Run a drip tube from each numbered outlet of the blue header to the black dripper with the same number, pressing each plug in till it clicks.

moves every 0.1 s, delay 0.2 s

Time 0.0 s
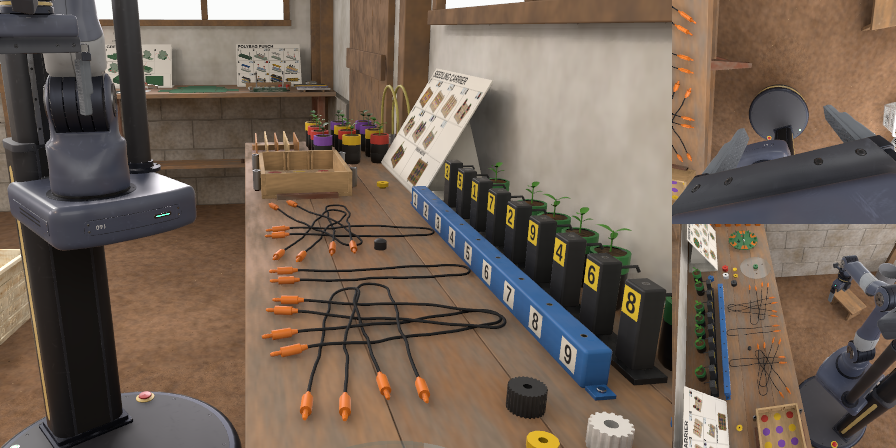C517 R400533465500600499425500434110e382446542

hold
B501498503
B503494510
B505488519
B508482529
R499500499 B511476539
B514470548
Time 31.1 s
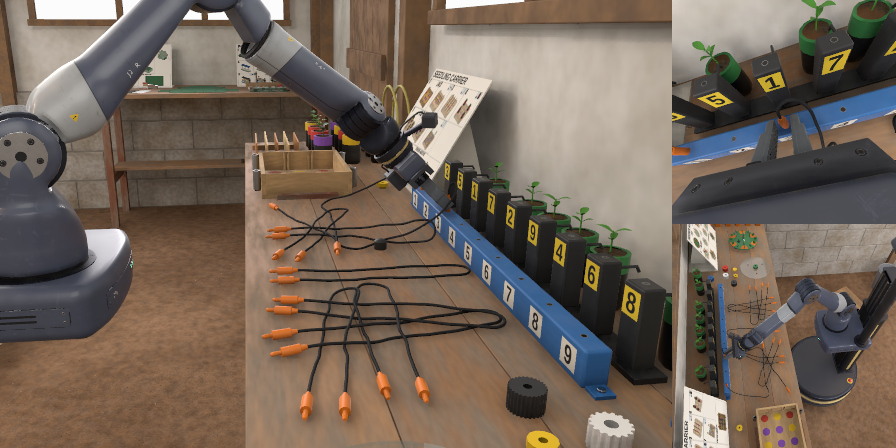C517 R550582536570571510514500401021e451486501

R480478496500499500500
R475474494499496504500
R474478494498492508500
R478486494498489511500
R482491494497488514500
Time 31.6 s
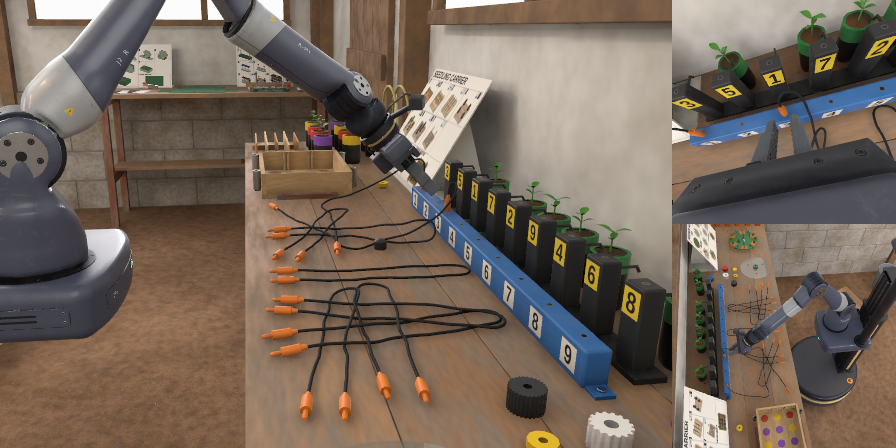C517 R542573534567574512518499402021e444479498

R485494495496487514500
R485493496496486514500
R485493495495486514500
R485493495494486513500
R485494494494487512500
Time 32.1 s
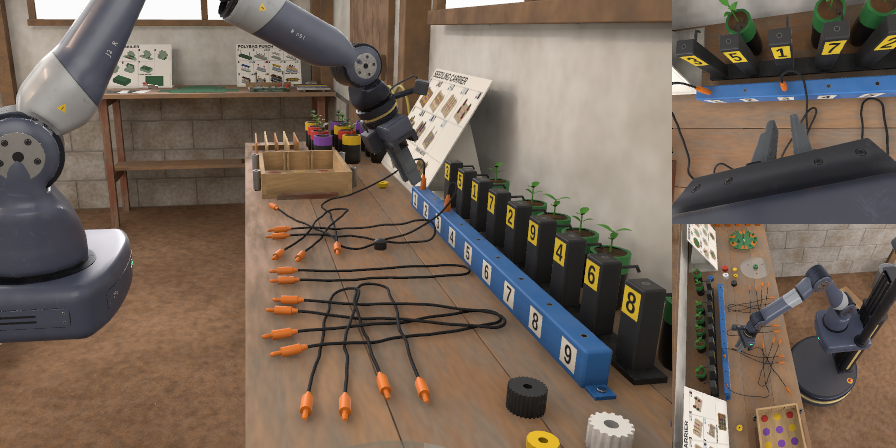C517 R532569531543588519541500409021e441473492

R485494494493487513500
R486495494492487512500
R486496494491487511500
R485497494491487511500
R485499495491487511500
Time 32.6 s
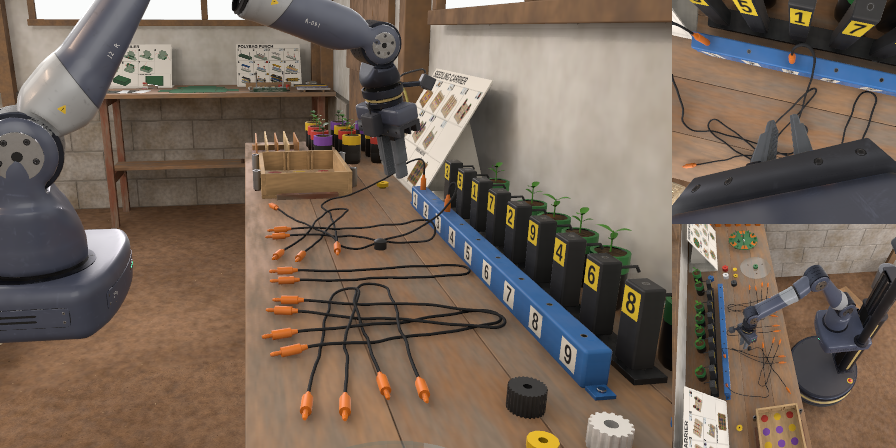C517 R525566529517598513562500422021e443475492

R486501494490487510500
R486501494489487509500
R485502494489487509500
R486504494489487508500
R486506494488487508500
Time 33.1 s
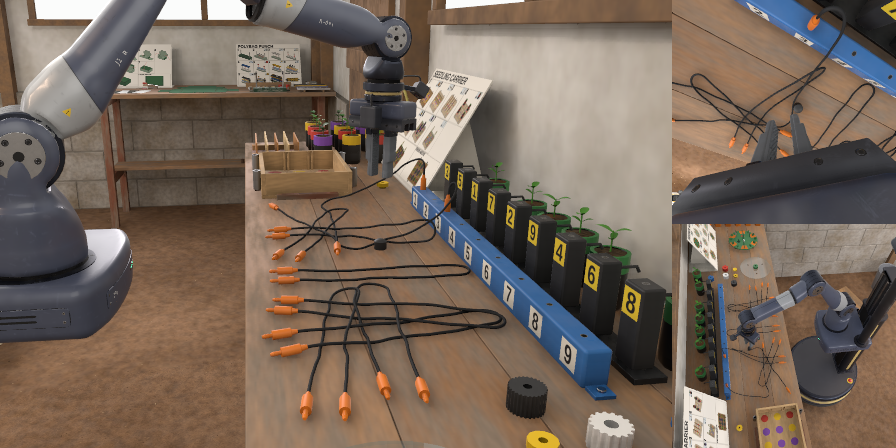C517 R517566526497600496580500440021e446479495

R486508495488487507500
R485510495487487506500
R486511494487487506500
R486513494487487505500
R486514494487487504500
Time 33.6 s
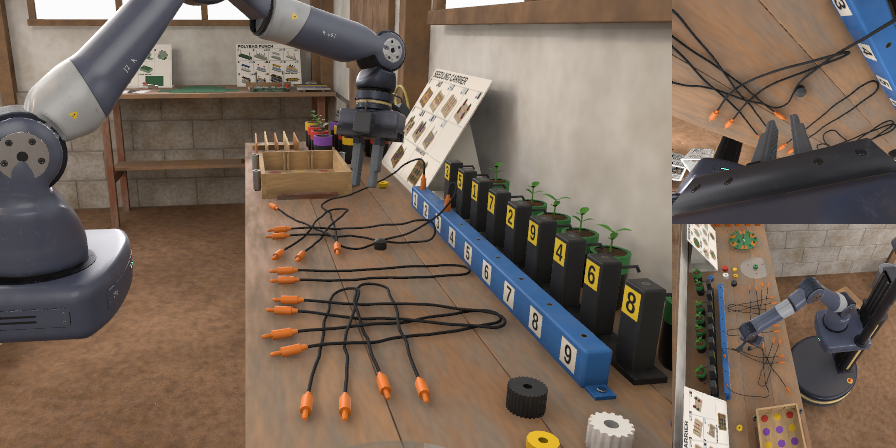C517 R510571523488595471592500461021e448483502

R486515494486487504500
R486516495486487503500
R486516495486487502500
R487514495487487501500
R488513495488489501500
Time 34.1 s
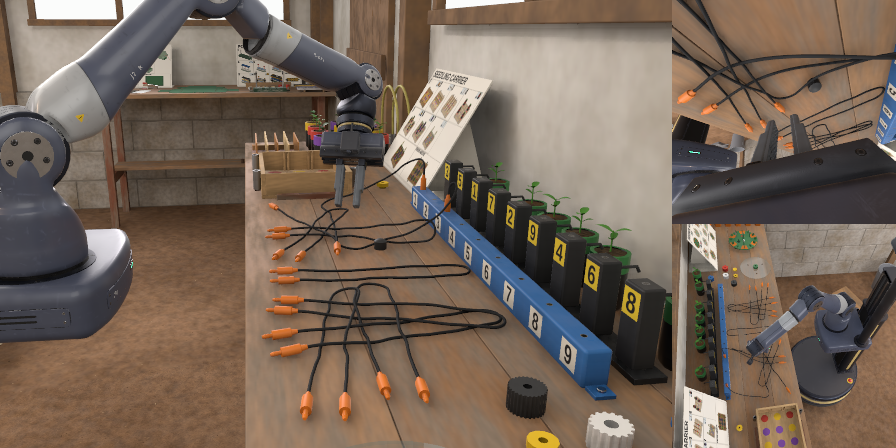C517 R503580521492583445599500485021e448488510

R489511496490491501500
R493508497493493500500
R496504498496496500500
R497501498
hold
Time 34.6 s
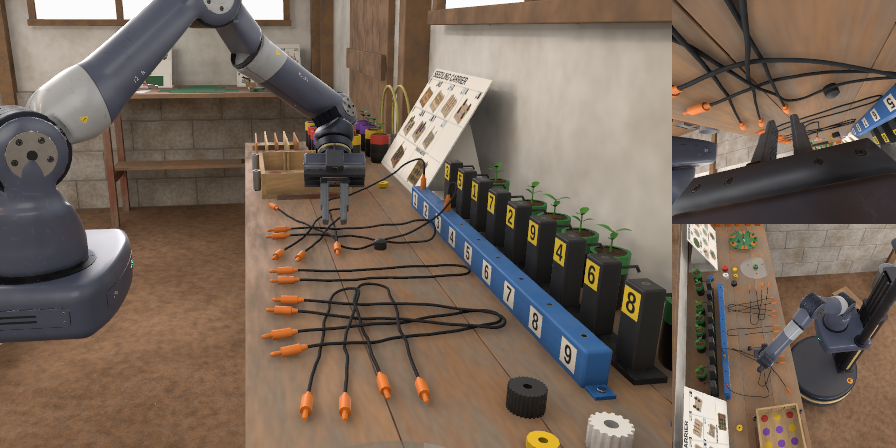C517 R498586519502572430600500503021e446492517

hold
R500499500
hold
hold
R499500497
R501503492504500500500
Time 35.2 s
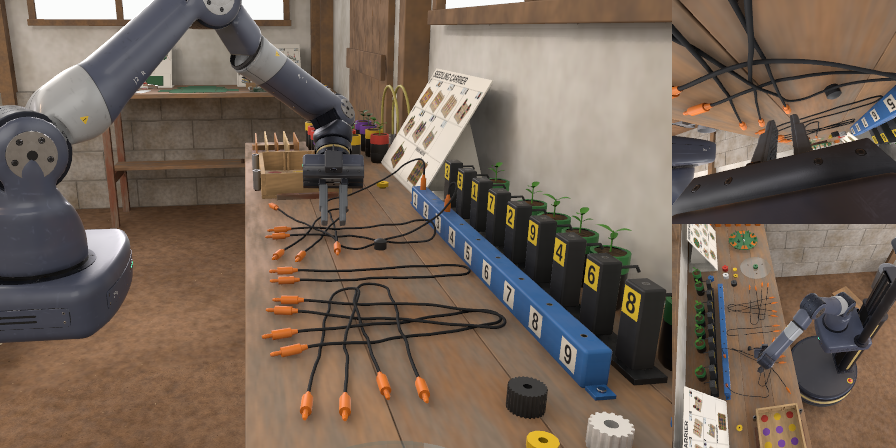C517 R498586519502571430600500503021e446492518

R502506486508500500500
R503509482510500500500
R503512482511500500500
R502512488507500500500
R500510495503500500500
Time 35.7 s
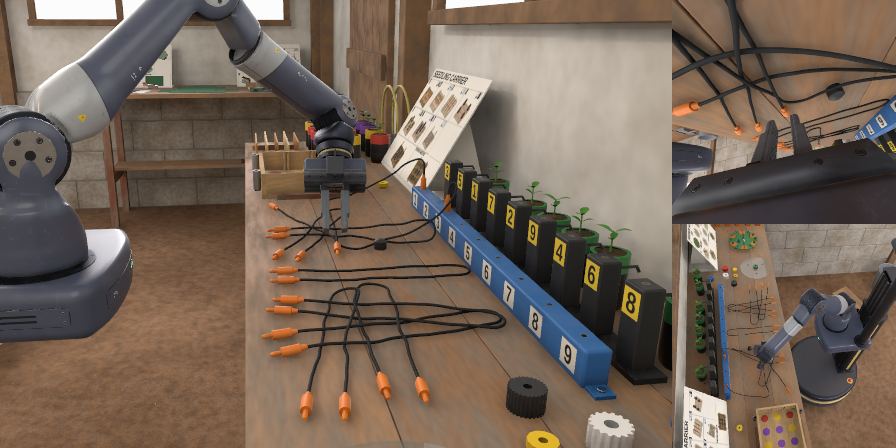C517 R499589514502578437600500503021e446489513

R499508499
R499506499
R499505499
R500503499
hold
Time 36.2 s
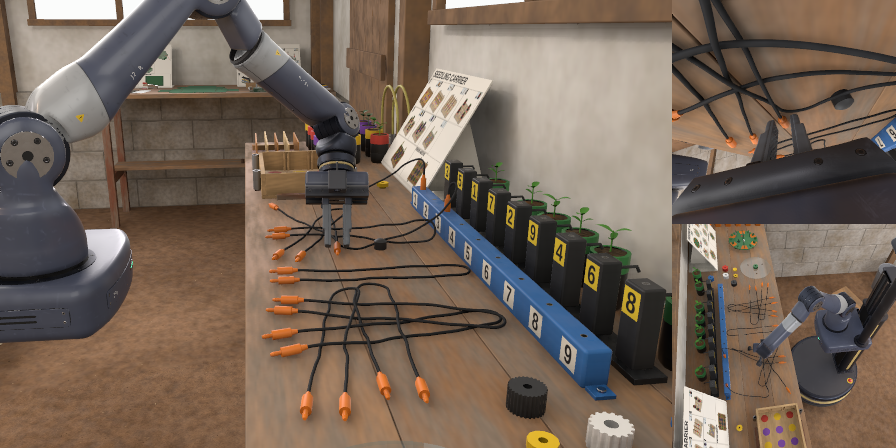C517 R499595511501582442600500503021e448489510

hold
R500500499500500500480
hold
hold
R498500499
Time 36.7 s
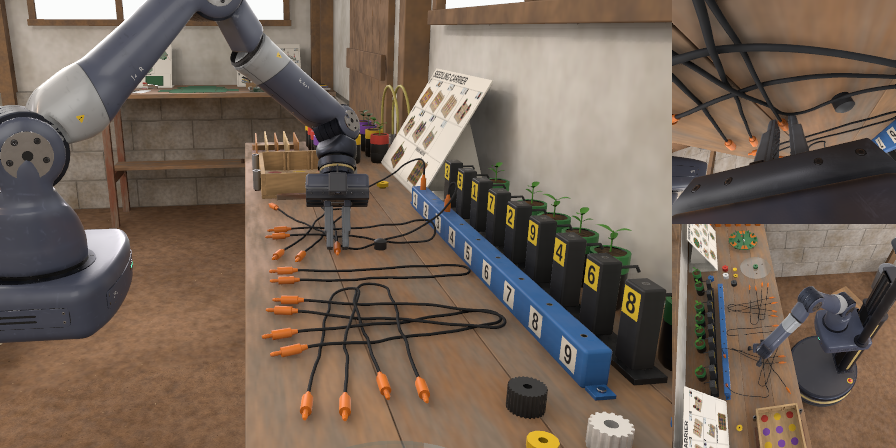C517 R500595511502581442600500503012e448489511

hold
hold
hold
R499485499505501500500
R500469500510502500500
R507460502513505500500
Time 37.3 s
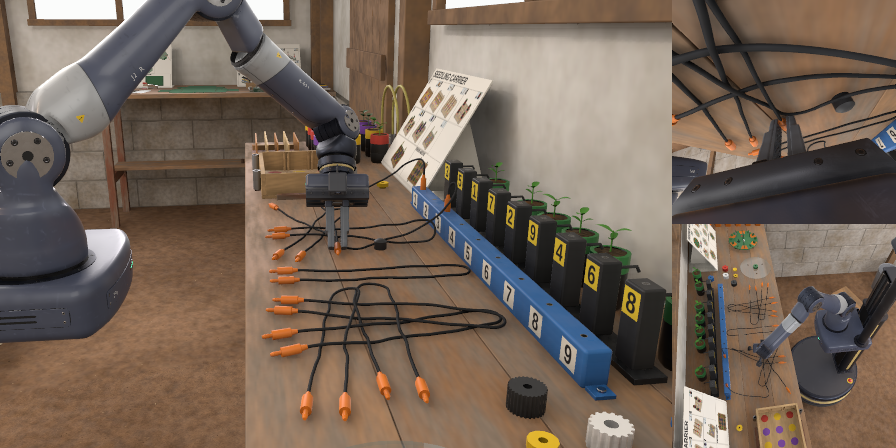C517 R499595511501582442600500503011e448489511

R515460504514510500500
R520465507513513499500
R522471508512514498500
R523474508511515498500
R523474508511516497500
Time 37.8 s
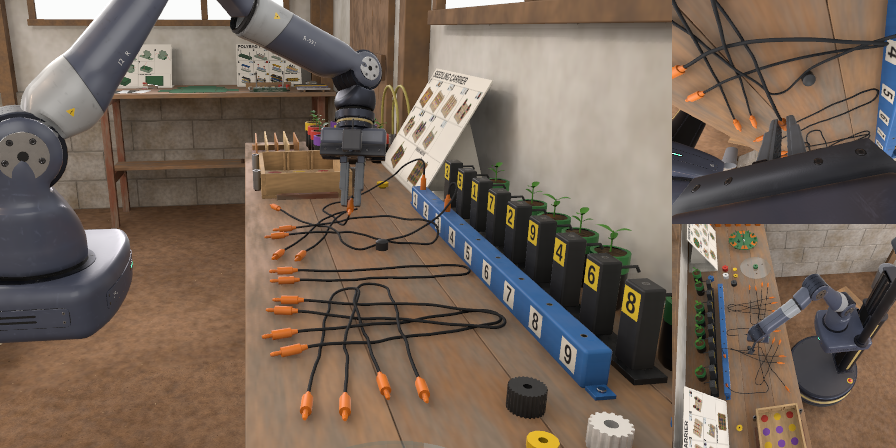C517 R506575514495593464599500487011e444479501

R523474509511516496500
R523474508511515496500
R523475508511515495500
R523475508511515494500
R523476509511515494500
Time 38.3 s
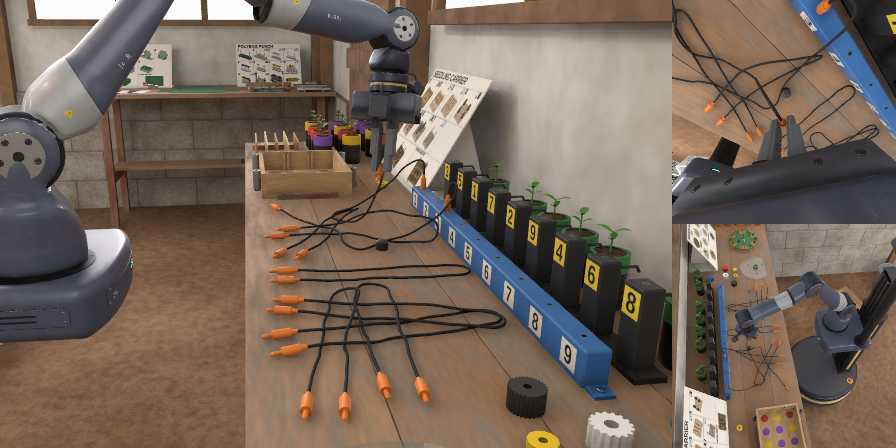C517 R519561519494599486591500459011e448481496

R523477509510515493500
R523479509510515492500
R523481509509515492500
R523483508509515492500
R523484509509515491500
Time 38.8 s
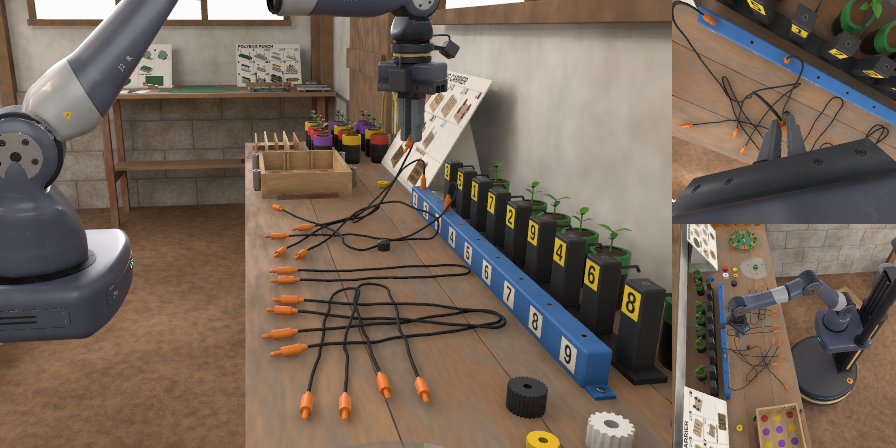C517 R532549524505600505576500435011e450482493

R522486509508515490500
R522488509507515489500
R523491509507514489500
R523494508507514489500
R522496508506514488500
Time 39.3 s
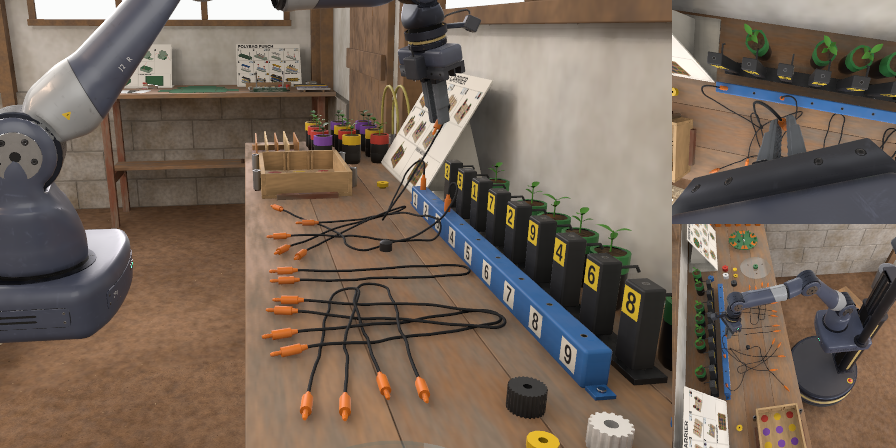C517 R545542530525596516554500416011e451482492

R522497508505514487500
R522499508504514488500
R523501508504514487500
R522507508504514486500
R519514507503513486500
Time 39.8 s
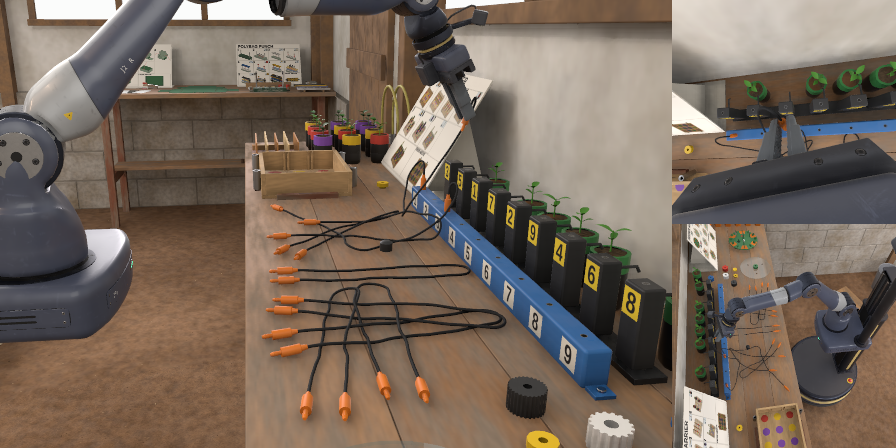C517 R558541535549586515530500404011e451483494

R514527504502508488500
R508535502501504491500
R503533500501501493500
R500526500501500495500
R499515498
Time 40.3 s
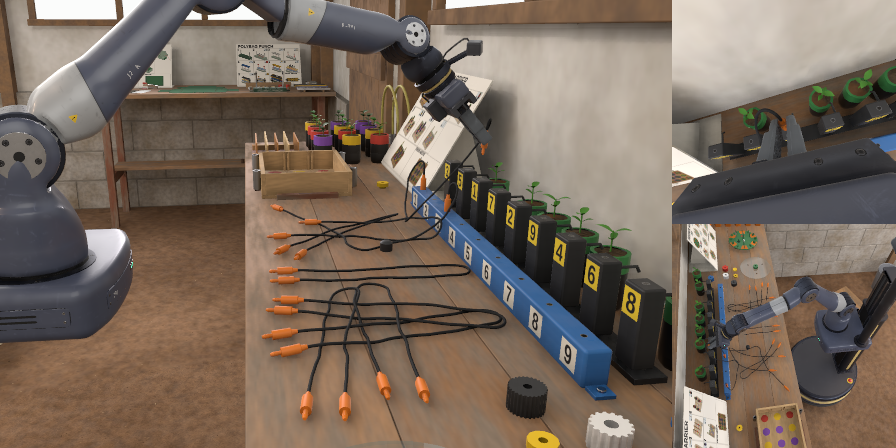C517 R567554538568573509514500401011e453487499

R499508498500500499500
hold
R499501499
hold
hold
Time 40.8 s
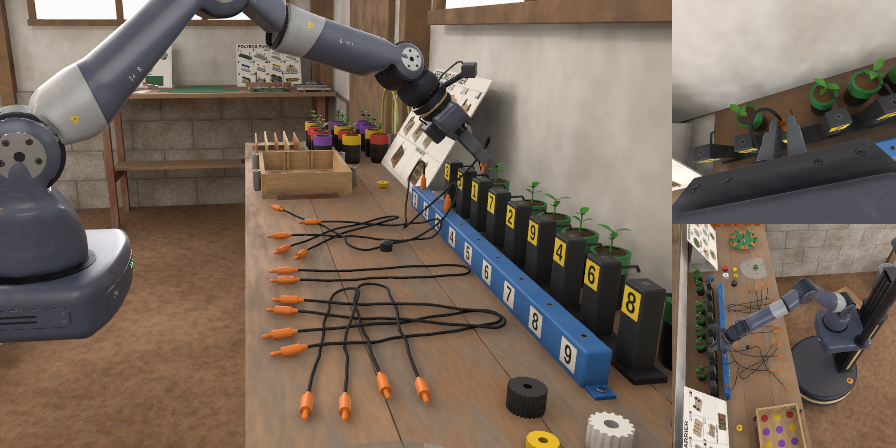C517 R567561538570570510514500401011e454488499

hold
hold
hold
hold
hold
